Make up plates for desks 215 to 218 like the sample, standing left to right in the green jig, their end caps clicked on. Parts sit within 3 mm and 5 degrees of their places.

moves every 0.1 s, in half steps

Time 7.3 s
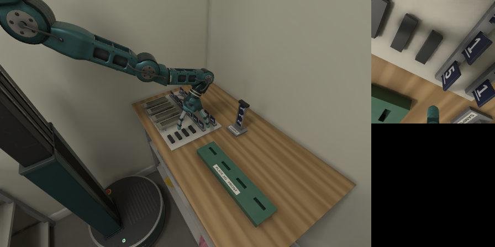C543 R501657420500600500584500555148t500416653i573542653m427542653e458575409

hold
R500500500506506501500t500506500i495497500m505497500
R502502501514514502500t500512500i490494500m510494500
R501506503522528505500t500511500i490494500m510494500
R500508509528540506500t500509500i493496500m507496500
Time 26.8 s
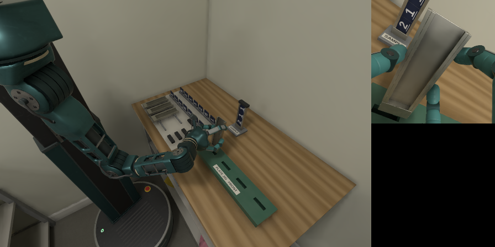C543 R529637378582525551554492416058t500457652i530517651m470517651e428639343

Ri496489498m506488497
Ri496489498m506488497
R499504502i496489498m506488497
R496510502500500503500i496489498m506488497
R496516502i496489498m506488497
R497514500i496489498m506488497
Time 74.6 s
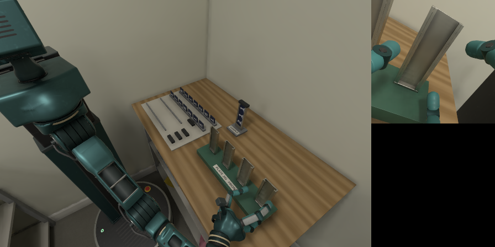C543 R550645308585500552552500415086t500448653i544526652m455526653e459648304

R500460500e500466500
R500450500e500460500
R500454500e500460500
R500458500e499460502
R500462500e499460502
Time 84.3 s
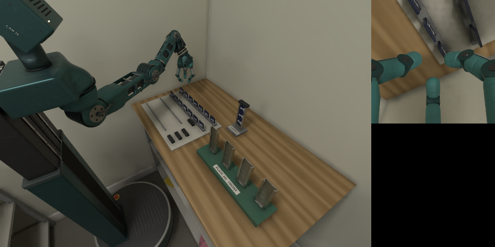C543 R491639496495600508412492548032t500476653i521512652m479512652e449600444

hold
hold
hold
hold
hold
R503520499
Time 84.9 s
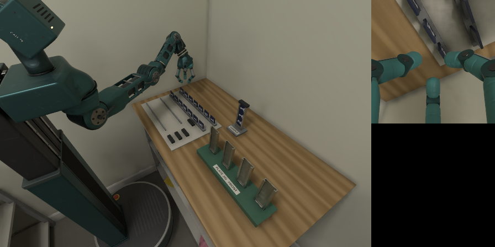C543 R491639496495600508412492548032t500476653i521512652m479512652e449602444

R503542497
R504556495500502500500
R506556496
R506548496
R503536497
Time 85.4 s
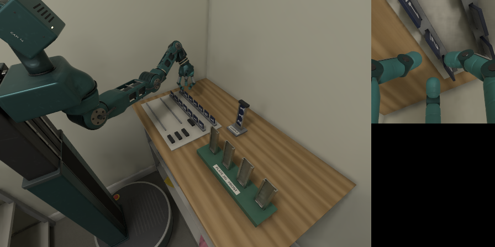C543 R492652495495600508413492548032t500476653i521512652m479512652e449611443

R501518498
hold
R500500500
hold
R500504500t500503500i498499500m502499500
R501516498t500505500i496498500m504498500
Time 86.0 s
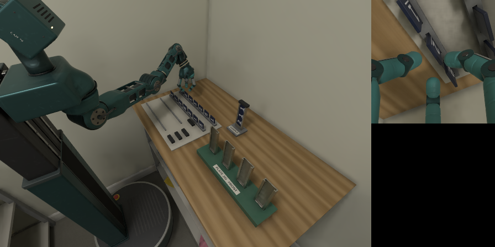C543 R493654494496600508413492548031t500476653i521512652m479512652e449613443

R501528498t500505500
R503534499t500505500i496498500m504498500
R503532499t500505500i496498500m504498500
R501524498t500505500i496498500m504498500
R500516500t500505500i496498500m504498500
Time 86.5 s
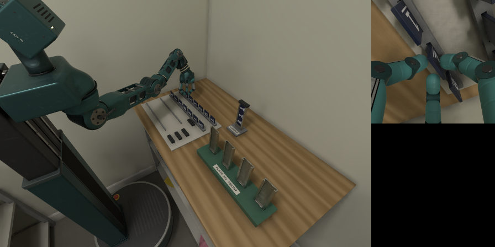C543 R493661494495600508413492548018t500484653i516509652m485509652e449617442

Rt500505500i496498500m504498500
R500502500t500505500i496498500m504498500
Rt500505500i496498500m504497500
Rt500501500i500500499m504497500
Rm505497500
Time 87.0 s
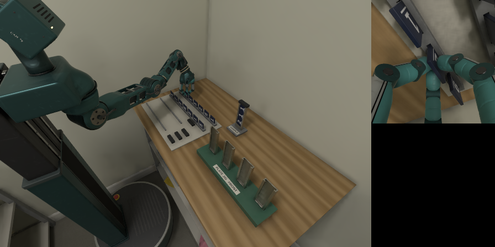C543 R493663494496600508413492548007t500490653i512507653m490506653e449618442

Rt500499499i500500499m505497499
Rt500502499i498499500m502499499
Rt500507497i493496497m506497496
Rt500511495i488493493m510494492
R500494500t500511494i485492491m513492491
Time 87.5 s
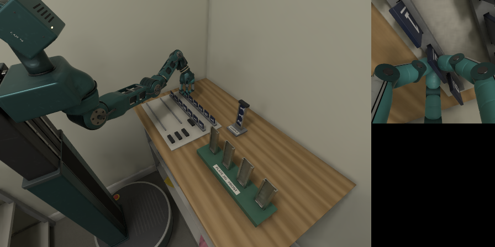C543 R493663494496600508413492548004t500492652i512507653m493504652e449618442

R500486500i486492492e499484502
R500474500e499472502
R498464499e500462500
R498456499e500456500
R500446500e499448502
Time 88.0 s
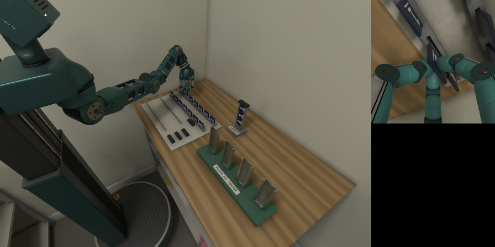C543 R493655494496600508413492548002t500493651i512507652m494504651e449610442

R500440500e501446503
R501446498e499448502
R501452498e500452500
R501456498e500452500
R500452500e499450502
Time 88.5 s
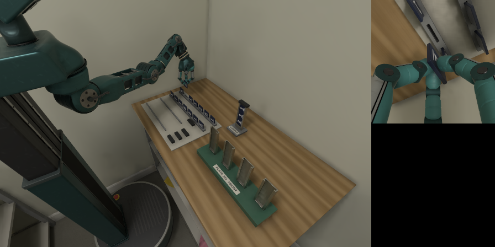C543 R493642494496600508413492548002t500493651i512507652m494504651e449597442

R500452500e499450502
R500452500e499452502
R500454500e500454500
R500456500e500454500
R500454500e499452502
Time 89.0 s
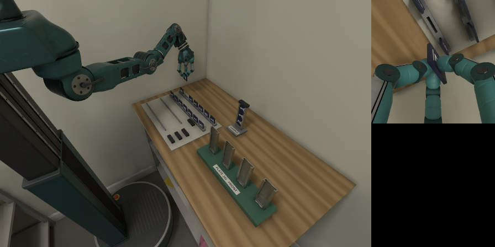C543 R493629494496600508413492548002t500493651i512507652m494504651e449584442

R500454500e500454500
R500454500e499454502
R500456500e500456500
R500454500e500456500
R500456500e500456500
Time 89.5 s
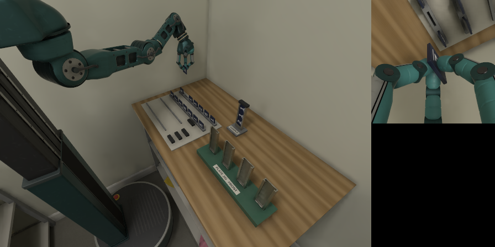C543 R493617494496600508413492548002t500493651i512507652m494504651e449572442

R501458498e500456500
R499462497e498458499
R500470500e498464499
R500482500e502476501
R500492500
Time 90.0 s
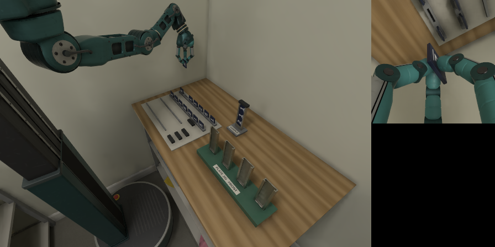C543 R493608494496600508413492548002t500493651i512507652m494504651e449563442

hold
hold
R506500477498500499500
R513502449496500499500
R523506419495496496500
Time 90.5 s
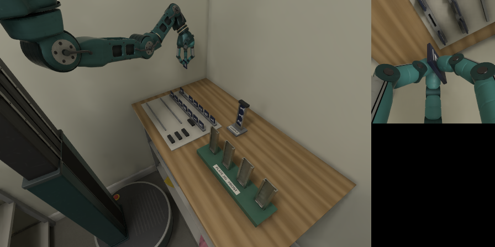C543 R494608489496600507413493548002t500493651i512507652m494504651e449569439

R529506402494490492500
R530510392492486487500
R529510387490488486500
R527508387489492488500
R527506389489494488500
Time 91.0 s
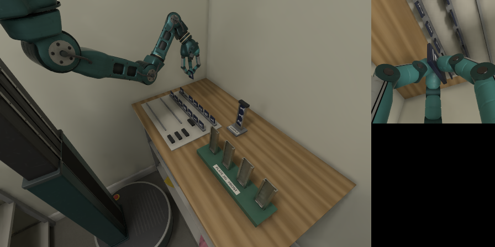C543 R502610462506600500409505540002t500493651i512507652m494504651e450591425

R529506389491498491500
R529506389489502494500
R527506389490504499500
R527506389492504499500
R529506389491506501500
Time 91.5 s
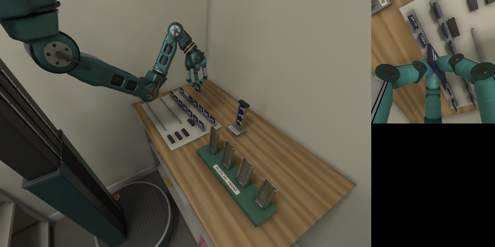C543 R509612432511599493409513541002t500493651i512507652m494504651e452602410

R528504391492506504500
R529504389494508506500
R529506389493508508500
R527506389494506511500
R525504394497506509500
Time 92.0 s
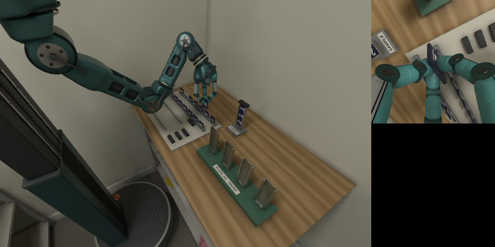C543 R516613403504599487411509545002t500493651i512507652m494504651e458605396

R523502406497506509500
R518502420497506508500
R514500439
R510500459499500502500
R505500479
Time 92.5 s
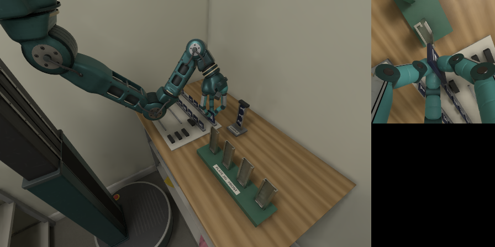C543 R520614383498599486413505548002t500493651i512507652m494504651e463605386

R503500492498500499500
R500500500
hold
hold
hold
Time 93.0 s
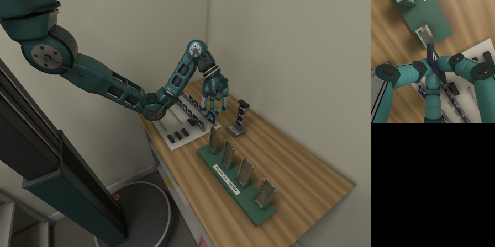C543 R521614382498599485413505548002t500493651i512507652m494504651e463605386

R506510489503500497500
R513520479505500491500
R515524473506500489500
R513522479505498491500
R508520488
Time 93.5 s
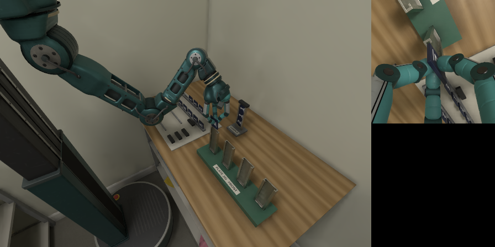C543 R524618378504599489413509548002t500493651i512507652m494504651e460608382

R501518496
R500512500
R502508501
R508504503
R508502507
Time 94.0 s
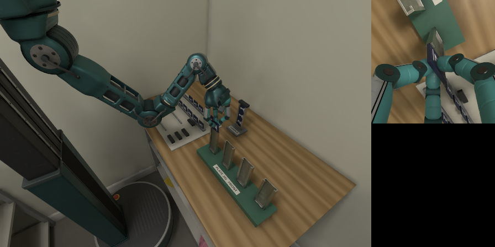C543 R525622378504599489413509548002t500493651i512507652m494504651e458609381

R503502511502500501500
R494504511506500502500
R494510504513500506500
R500514494518500510500
R504518487521500513500
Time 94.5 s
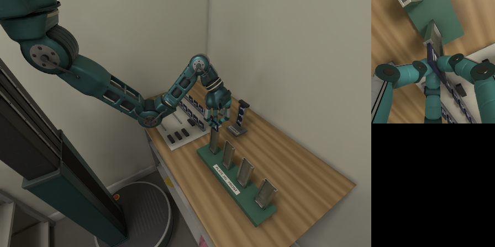C543 R524624379500600497413502548002t500493651i512507652m494504651e460609379

R504520487521500511500
R503514491513500506500
hold
R497500501500500500500
hold
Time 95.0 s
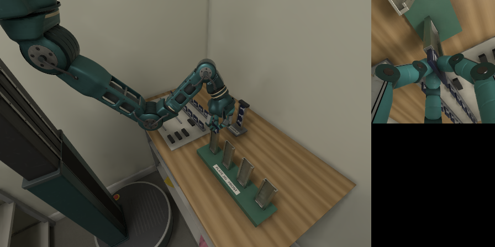C543 R525626378495600506413492548002t500493651i512507652m494504651e461608376

hold
hold
Rt500508496i489493494m510494494
R500502500t500503499i495497498m504497498
Rt500499500i501500500m499500500
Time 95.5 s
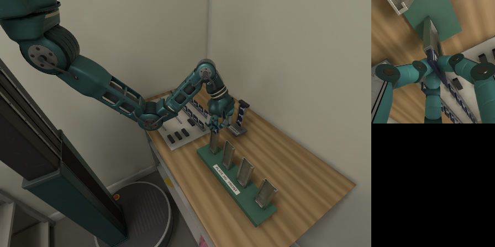C543 R525627378495600506413492548003t500493652i512507652m494504652e461608376

R500498500
R500486500t500498499i501501499m499501499
R500476500t500498499i501501499m498501499
R500470500t500495500i503502500m496503500
R500470500t500488501i509505500m489506501
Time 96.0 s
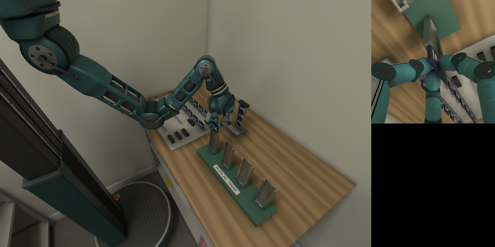C543 R525624378495600506413492548008t500490651i514508652m492505651e463607376

R502480501t500487501i509505500m488507501
R500494500i506503501
Ri501501501
hold
hold
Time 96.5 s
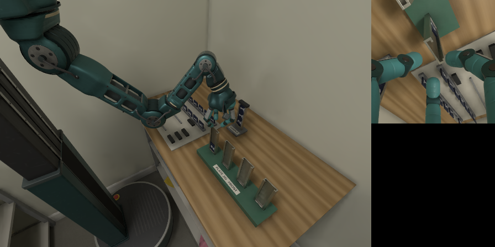C543 R525620378495600506413492548032t500476652i522513653m479512652e464606376

R501502522
R504504544497500501500
R507512568495500503500
R510522583493500502500
R509536592
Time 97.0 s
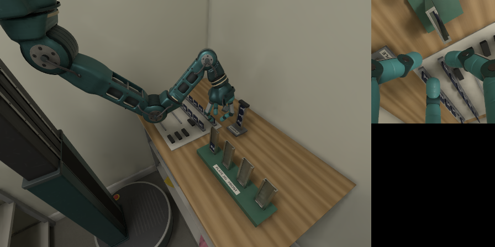C543 R526623390493600503413492548032t500476652i522512653m479512652e464604384

R507544591496500501500
R506548589496500501500
R509548587494500500500
R508550589
R508550589496500501500
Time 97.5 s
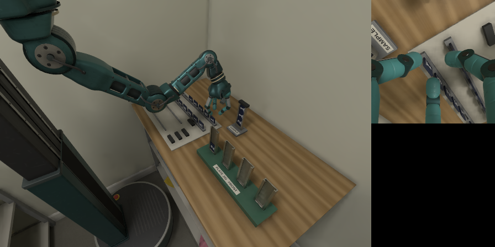C543 R528635414492600498413494549032t500476652i522512653m479512652e463602396

R508550583496500501500
R507552574496500499500
R504554556498502499500
R505552535498502499500
R502544520
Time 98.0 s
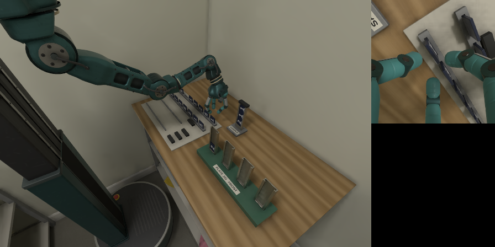C543 R530649431491599495413495549032t500476652i522512653m479512652e465594406

R501534509
R501518503
R500506500
hold
hold
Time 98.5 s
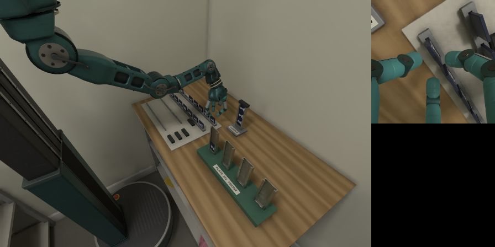C543 R530654432492600495413495549032t500476652i522512653m479512652e465594407

R500516500t500502500i497498499m502499500
R501530498t500504500i495497499m504498500
R499534497i495497500
R500532500t500504500i496498500m504498500
R500526500t500504500i496498500m504498500
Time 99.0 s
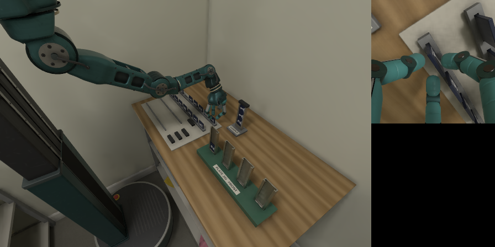C543 R530661432491599495413495549023t500480652i517510652m483510652e465593407

R500516500t500504500i496498500m504498500
Rt500504500i496498500m504498500
Rt500504500i496498500m504498500
Rt500504500i496497500m504498500
Rt500504500i496497500m504498500
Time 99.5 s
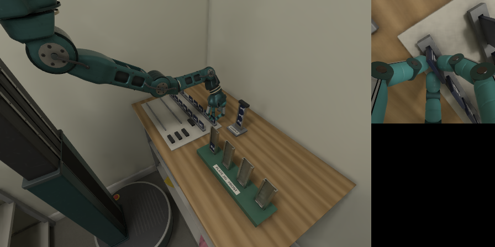C543 R530663432492600495413495549011t500487652i512507653m488507652e465592407

Rt500504500i499500500m504498500
Rt500499500m505497500
Ri500500499m505497500
Rm506497499
R500498500t500504499i494497497m504497497
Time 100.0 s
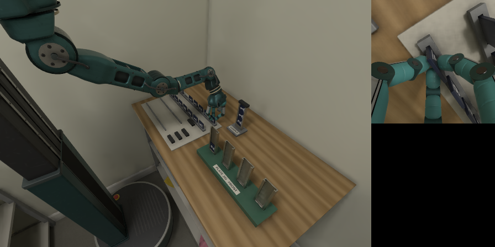C543 R530663432492600495413495549008t500487652i513507653m492504654e465593407

R500478500t500509496i488493494m509495493
R499454497t500512495i484491491m513493491
R496428486498500499500i484491491m513493491
R493412470496500499500t500508496
R489412450494500498500
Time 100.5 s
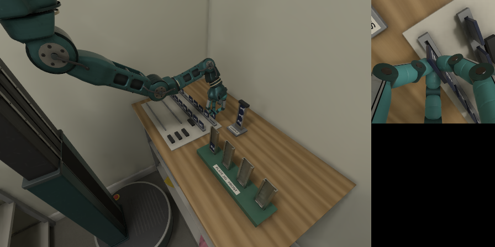C543 R529649429493600494413497549002t500492651i511506653m494504652e463596405

R486420434492500497500m512493492
R484428423491500497500
R483432418491500495500
R484434415491500497500
R484434416491500497500
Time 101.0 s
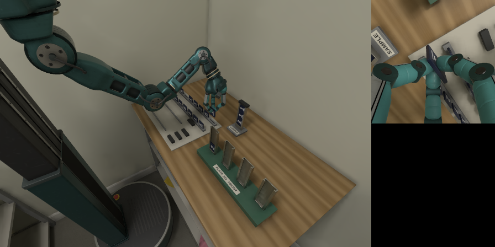C543 R526631412497599488413503549002t500492651i511506653m494503651e460603397

R484436416491500497500
R483442418491500497500
R485454425491500497500
R487466437491500497500
R491478451492500497500
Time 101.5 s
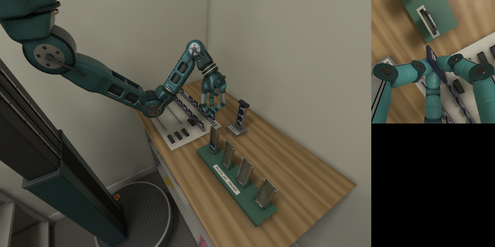C543 R521616389501598480413511549002t500492651i511506653m494503651e460606391

R493486464494500498500
R496494480
hold
hold
hold
hold
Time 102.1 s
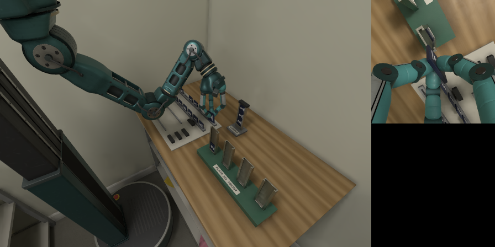C543 R520614384502598478413512548002t500492651i511506653m494503651e460607389

R507510485500502500500
R515520473499504497500
R517524468
R516522472499502497500
R510518482
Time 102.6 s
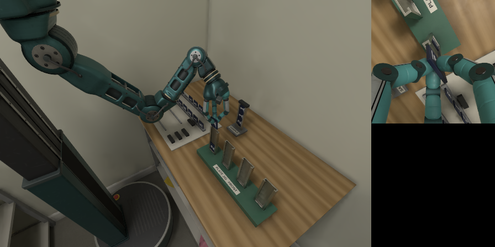C543 R523619378502597477415514550002t500492651i511506653m494503651e459608385

R504516495
R500512500
R501510503
R505504504
R508502507
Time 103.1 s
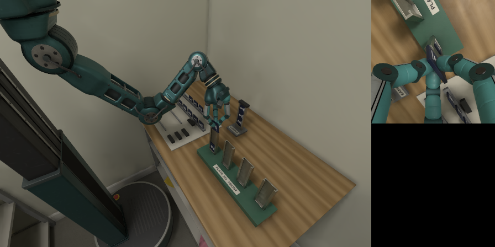C543 R524622378502597477415514550002t500492651i511506653m494503652e458609385

R503500511502500501500
R496504513506500502500
R496508505513500506500
R499514491518500510500
R503518486521500513500
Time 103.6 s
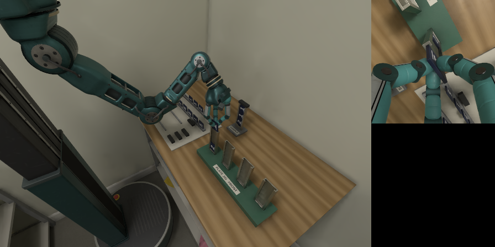C543 R524623380498599485414507551002t500492651i511506653m494503651e460608383

R504520487519500513500
R503514491512500508500
R501506496506500502500
hold
hold
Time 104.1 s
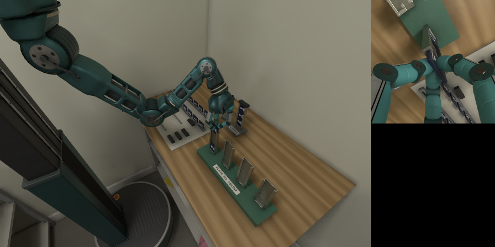C543 R525627378492600494414496551002t500492651i511506653m494503652e461607380

Ri485491491
R500502500t500502498i491495494m505497495
Rt500492500i501501498m494503499
R500498500t500485502i509505500m486508501
R500486500t500484502i510506500m485509502
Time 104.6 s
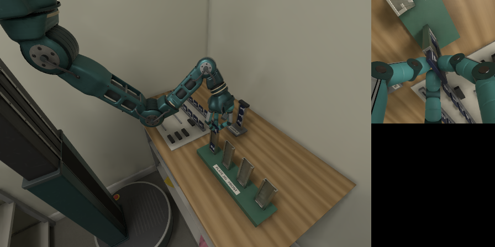C543 R525627378493600494414497551012t500485651i513508651m489506651e461607380

R500474500i509505501m488507502
R500470500t500497500i504502501m495503501
R500472500
R500482500m501500500
hold
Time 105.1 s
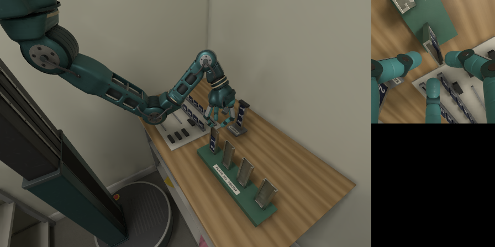C543 R525620378493600494414497551033t500475652i522512653m478513653e464605380

hold
hold
R495504521
R489510545
R482522568
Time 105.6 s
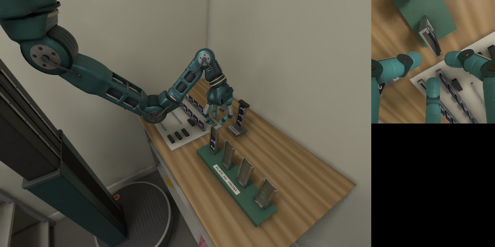C543 R523622384493600494414497551033t500475652i521512653m479512653e463605383

R479532582499498502500
R479546588
R479554588
R478558585502500501500
R478558583502498501500
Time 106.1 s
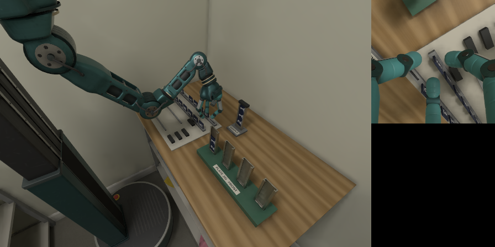C543 R517635407492599494414496550033t500475652i521512653m479512653e456608392

R480562580502498501500
R482562572
R486560554
R490558537
R496548520
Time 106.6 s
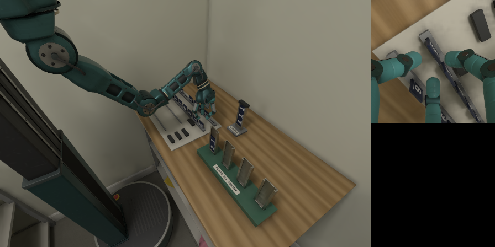C543 R514650422491599494413495550033t500475652i521512653m479512653e451610398

R497536508
R499520502
hold
hold
hold
R500514500t500505500i495497500m504497500
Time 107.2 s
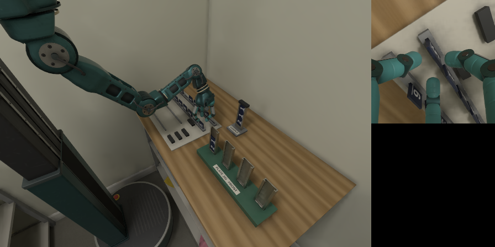C543 R514654422492600495413495549033t500475652i521512653m479512653e450610397

R500530500
R500536500t500505500i495497500m504497500
R500532500t500505500i495497500m505497500
R500524500t500505500i495497500m505497500
R500516500t500505500i495497499m505497500
